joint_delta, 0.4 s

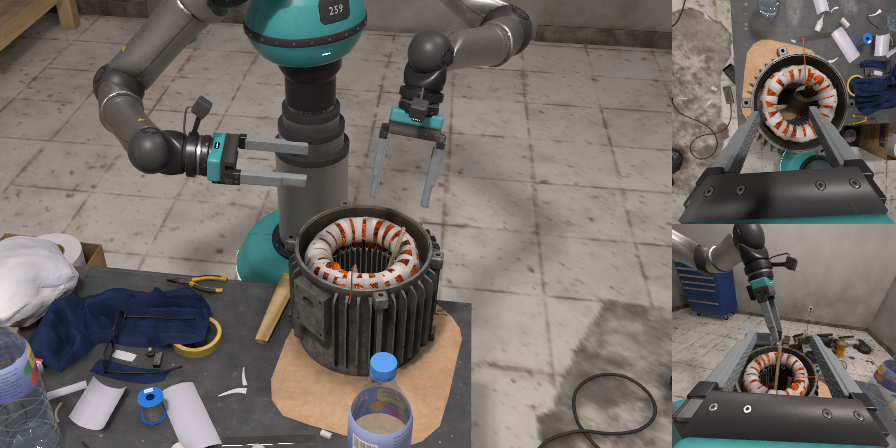R joints -35 34 35 118 -56 64 -77, 304 -233 368, 59 80 -11, 80 -59 -1, 80. L joints 63 17 -73 104 -119 83 39, 386 -95 298, 16 -34 -93, -66 -73 16, 72. Torso joints 117. Camera 1127 -777 1000, -64 48 -61, 60 80 0

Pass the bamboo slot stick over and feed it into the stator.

R500500500500500500501500 L529516528538539538515508
